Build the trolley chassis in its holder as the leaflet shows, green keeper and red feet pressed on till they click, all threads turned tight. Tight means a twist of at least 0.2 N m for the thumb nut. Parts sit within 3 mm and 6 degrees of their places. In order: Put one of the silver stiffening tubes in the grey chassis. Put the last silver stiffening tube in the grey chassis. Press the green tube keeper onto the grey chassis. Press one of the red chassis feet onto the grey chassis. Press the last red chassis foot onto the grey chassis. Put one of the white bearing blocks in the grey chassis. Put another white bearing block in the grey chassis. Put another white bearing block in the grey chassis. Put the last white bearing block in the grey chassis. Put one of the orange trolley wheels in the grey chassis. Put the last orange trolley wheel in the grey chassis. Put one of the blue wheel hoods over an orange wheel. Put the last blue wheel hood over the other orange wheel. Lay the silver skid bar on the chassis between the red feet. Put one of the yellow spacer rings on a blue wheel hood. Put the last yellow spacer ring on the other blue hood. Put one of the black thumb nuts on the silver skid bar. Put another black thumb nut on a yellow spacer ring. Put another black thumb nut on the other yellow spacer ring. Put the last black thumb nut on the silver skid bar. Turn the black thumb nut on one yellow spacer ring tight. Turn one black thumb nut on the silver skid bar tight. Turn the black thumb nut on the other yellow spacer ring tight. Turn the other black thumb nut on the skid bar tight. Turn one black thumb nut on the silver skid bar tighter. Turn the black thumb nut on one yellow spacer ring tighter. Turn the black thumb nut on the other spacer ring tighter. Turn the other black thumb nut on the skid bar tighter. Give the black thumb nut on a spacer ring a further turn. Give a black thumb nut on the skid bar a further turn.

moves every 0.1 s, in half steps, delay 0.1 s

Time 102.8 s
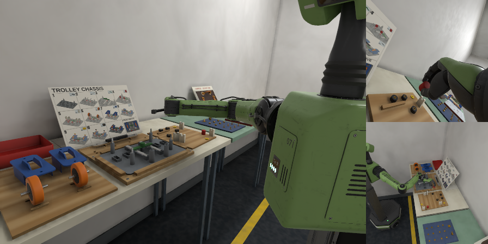C515 R480559512495568573478428566016t515530624i524562625m506561626r490543556e562540467

R450496439516456477500
R447496436516456477500
R444498432514456476500
R442500429512456475500
R442502424509456478500
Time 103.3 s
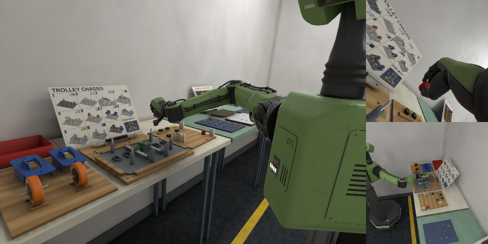C515 R464559493478560577439430538016t515530624i524562625m506561626r490543556e557520467

R441504420505456480500
R442506418499456484500
R445506417494456486500
R450506415488454488500
R457504412486454488500
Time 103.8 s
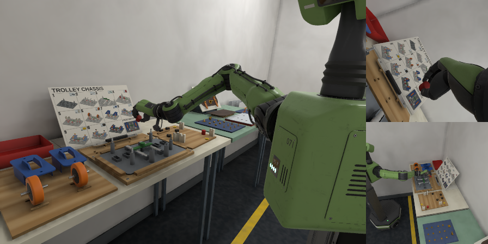C515 R450561472459566563421440512016t515530624i524562625m506561626r490543556e550506463

R462502410484454488500
R467502410482452487500
R475502410480452486500
R484500412481454484500
R492500416483454480500
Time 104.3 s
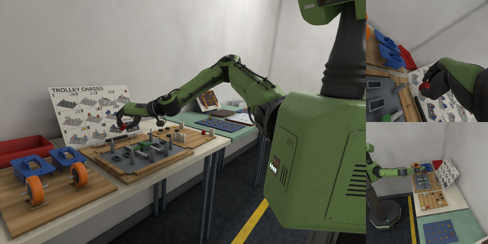C515 R442563446449580531414451484016t515530624i524562625m506561626r490543556e546498459

R501500418485454477500
R510500420486456473500
R519502425488458470500
R527502431492460467500
R535502435494462466500
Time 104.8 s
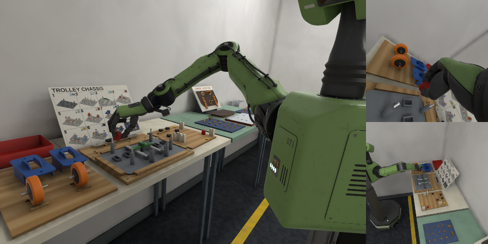C515 R446564424466594503416471454016t515530624i524562625m506561626r490543556e541486451

R541502440498466463500
R544504448500470464500
R540502460501476467500
R532502471502482474500t501512497i499494498m499493497
R520500483501490485500
